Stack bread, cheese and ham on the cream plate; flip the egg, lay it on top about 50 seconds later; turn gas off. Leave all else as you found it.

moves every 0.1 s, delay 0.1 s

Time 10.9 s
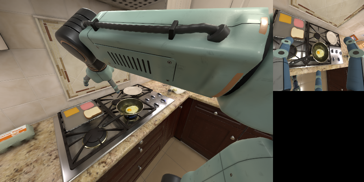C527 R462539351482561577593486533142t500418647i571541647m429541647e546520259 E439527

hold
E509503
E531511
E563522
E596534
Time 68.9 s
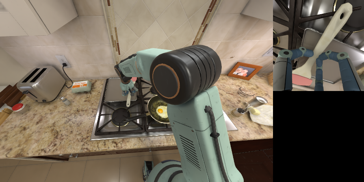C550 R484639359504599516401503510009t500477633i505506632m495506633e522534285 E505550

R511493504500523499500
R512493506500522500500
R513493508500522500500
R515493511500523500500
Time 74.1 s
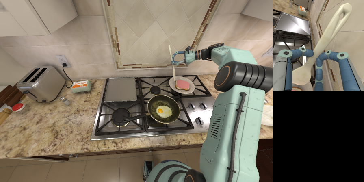C550 R563598402419549532538502593009t500477633i505506632m495506633e580554303 E505550

R484502506496500491500
R491501503498500495500
R496500501499500497500
hold
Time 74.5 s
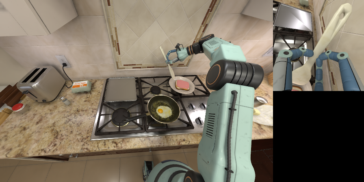C550 R556599405427562529538502592009t500477633i505506632m495506633e574553305 E505550

hold
hold
R497500496
R492501491499500499500
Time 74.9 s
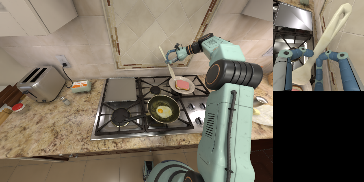C550 R555599405428563528538502592009t500477633i505506632m495506633e574553305 E505550

R485501483499499498500
R479501475499499497500
R473501467498499495500
R468502462497499495500
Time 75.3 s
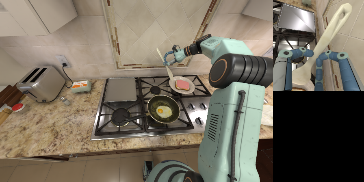C550 R550600398429565527538502593009t500477633i505506632m495506633e570544299 E505550

R467502461497499495500
R467502461497499495500
R467502461498499495500
R466502460498498495500
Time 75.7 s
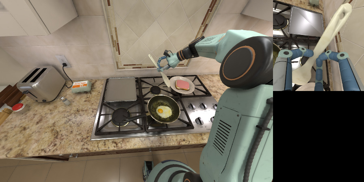C550 R536601382434571524537503593009t500477633i505506632m495506633e561529286 E505550

R467502461497498495500
R467502461497499495500
R467502460497499495500
R467502461497499495500
